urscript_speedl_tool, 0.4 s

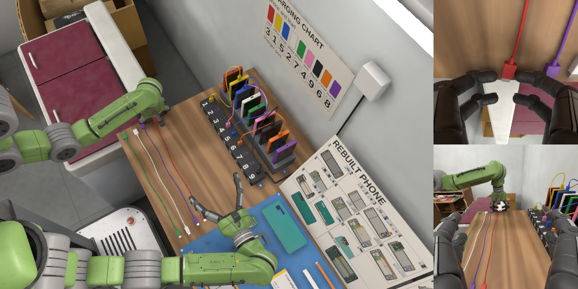R -21 995 304, -48 10 87, 88 0 48, 126, tips 18 -74 146, 18 73 147, -18 74 147, -18 -73 147. L -267 1168 666, -14 96 24, -87 0 -50, 22, tips 19 19 131, 18 -19 130, -18 -18 131, -18 19 131. Base. Camera 1172, -1 91 42, 100 2 0

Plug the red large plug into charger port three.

speedl(in_tool([0.006, -0.003, 0.040, 0.10, -0.14, -0.23]), a=5) # right
rq_move(38) # right
set_thumb([-0.002, 0.030, -0.001]) # right
set_index([0.000, -0.028, 0.000]) # right
set_middle([0.000, -0.033, 0.001]) # right
set_ring([0.000, 0.033, 0.001]) # right
speedl(in_tool([0.000, 0.000, 0.000, 0.00, 0.00, 0.00]), a=5) # left
rq_move(231) # left
set_thumb([0.000, -0.016, -0.002]) # left
set_index([0.000, 0.015, -0.002]) # left
set_middle([0.000, 0.013, 0.000]) # left
set_ring([0.000, -0.012, -0.001]) # left
set_base([0.000, 0.000, 0.000])
